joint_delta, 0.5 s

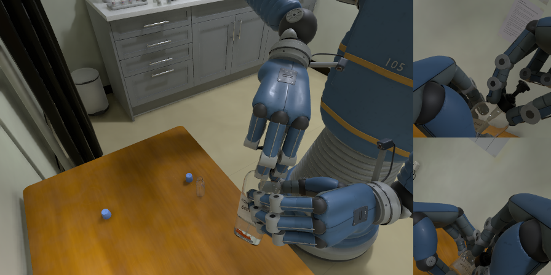R joints 103 29 76 109 -139 -44 67, 727 62 274, 34 16 -93, 71 60 37, 19, tips 24 51 197, 42 93 199, 11 99 199, -19 69 90. L joints 115 -9 -5 113 -20 88 67, 750 82 210, 48 -81 -35, -86 -34 -39, 39, tips 27 -40 198, 36 -106 199, 7 -105 200, -21 -102 194. Torso joints 238. Camera 1026 271 679, -40 -61 -69, -84 55 0

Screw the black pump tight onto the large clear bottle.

R457449551527431247777485t509520495i498491497m499488495r500500500 L499502499500500503502485t500476494i501514496m500505499r500503499
